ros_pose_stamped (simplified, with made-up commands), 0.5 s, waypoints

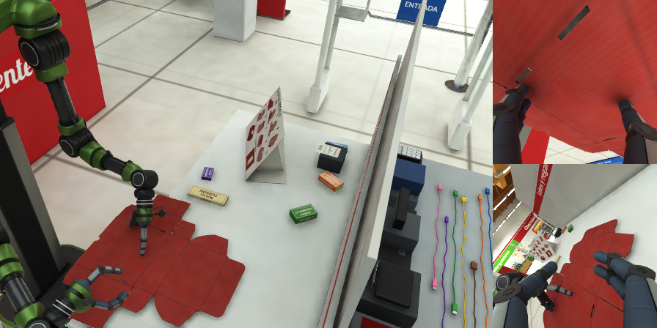R 609 -209 176, 55 80 -24, 47 -53 -71, 53, tips 0 -34 145, 12 35 146, -12 35 146. L 472 62 20, -18 -22 -96, 71 -70 3, 126, tips 0 75 145, 12 -75 146, -12 -74 146. Base. Camera 1170 -736 1261, -26 72 -65, 92 38 6
right_pose: {position: {x: 0.6087, y: -0.2091, z: 0.1765}, orientation: {x: -0.784, y: -0.061, z: -0.385, w: 0.483}}
right_gripper: {position: 0.0526}
right_thumb: {thumb_x: 0.0000, thumb_y: -0.0345, thumb_z: 0.1451}
right_index: {index_x: 0.0115, index_y: 0.0355, index_z: 0.1465}
right_middle: {middle_x: -0.0115, middle_y: 0.0350, middle_z: 0.1464}
left_pose: {position: {x: 0.4720, y: 0.0624, z: 0.0201}, orientation: {x: 0.915, y: 0.378, z: -0.126, w: 0.066}}
left_gripper: {position: 0.1261}
left_thumb: {thumb_x: 0.0000, thumb_y: 0.0753, thumb_z: 0.1454}
left_index: {index_x: 0.0115, index_y: -0.0747, index_z: 0.1464}
left_middle: {middle_x: -0.0115, middle_y: -0.0738, middle_z: 0.1464}
base: {forward: 0.0000, left: 0.0000, turn_left: 0.000}

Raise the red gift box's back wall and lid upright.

right_pose: {position: {x: 0.6096, y: -0.2091, z: 0.1758}, orientation: {x: -0.785, y: -0.061, z: -0.385, w: 0.482}}
right_gripper: {position: 0.0582}
right_thumb: {thumb_x: 0.0000, thumb_y: -0.0386, thumb_z: 0.1456}
right_index: {index_x: 0.0115, index_y: 0.0366, index_z: 0.1467}
right_middle: {middle_x: -0.0115, middle_y: 0.0374, middle_z: 0.1467}
left_pose: {position: {x: 0.4596, y: 0.0609, z: 0.0210}, orientation: {x: 0.913, y: 0.343, z: 0.138, w: 0.171}}
left_thumb: {thumb_x: 0.0000, thumb_y: 0.0747, thumb_z: 0.1452}
left_index: {index_x: 0.0115, index_y: -0.0738, index_z: 0.1469}
left_middle: {middle_x: -0.0115, middle_y: -0.0737, middle_z: 0.1464}
base: {forward: 0.0000, left: -0.0001, turn_left: 0.000}
